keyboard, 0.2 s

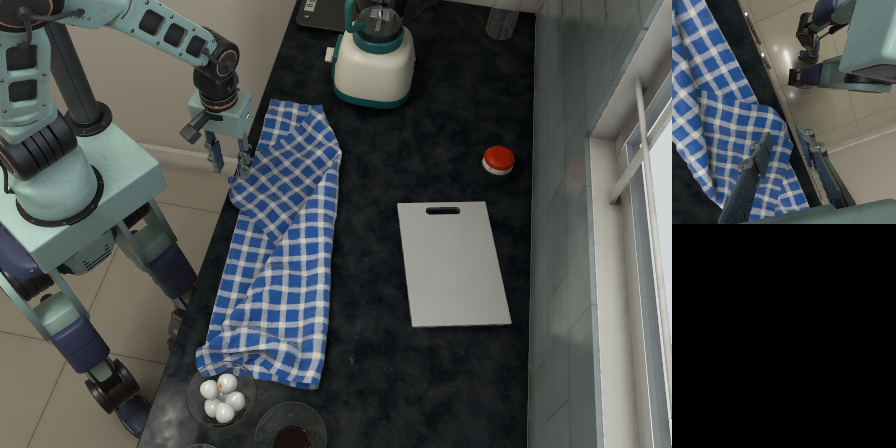R -177 962 777, 0 100 1, -95 0 30, 42. Camera 1029, 2 83 56, 100 -3 0

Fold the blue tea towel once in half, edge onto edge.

> a4 f7 s6 q3
